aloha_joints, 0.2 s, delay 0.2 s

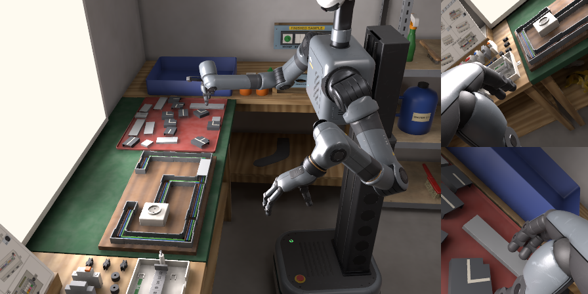R joints 16 39 -13 94 5 -109 99, 531 -464 882, 0 0 -100, -2 -100 0, 51, tips 17 13 124, 27 80 125, 6 80 124, -13 40 67. L joints -25 29 55 140 65 -99 -9, 297 504 1024, 0 0 -100, -100 0 0, 96, tips 17 13 122, 29 -106 123, 6 -107 125, -18 -107 121. Torso joints 673. Base. Camera 490 1463 1839, -1 -84 -54, -100 3 -4
[-0.432, 0.506, 0.968, 2.446, 1.132, -1.723, -0.165, 1.00, 0.017, 0.013, 0.122, 0.029, -0.106, 0.123, 0.006, -0.107, 0.125, -0.018, -0.107, 0.121, 0.271, 0.681, -0.230, 1.646, 0.083, -1.896, 1.735, 0.53, 0.017, 0.013, 0.124, 0.027, 0.080, 0.125, 0.006, 0.080, 0.124, -0.013, 0.040, 0.067, 0.673, 0.000, 0.000, 0.000]

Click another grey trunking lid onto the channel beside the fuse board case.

[-0.432, 0.507, 0.969, 2.446, 1.133, -1.724, -0.165, 1.00, 0.017, 0.013, 0.122, 0.029, -0.106, 0.123, 0.006, -0.107, 0.125, -0.018, -0.107, 0.121, 0.296, 0.690, -0.181, 1.441, 0.085, -1.801, 1.775, 0.53, 0.017, 0.013, 0.124, 0.027, 0.081, 0.125, 0.006, 0.080, 0.124, -0.013, 0.040, 0.066, 0.673, 0.000, 0.000, 0.000]
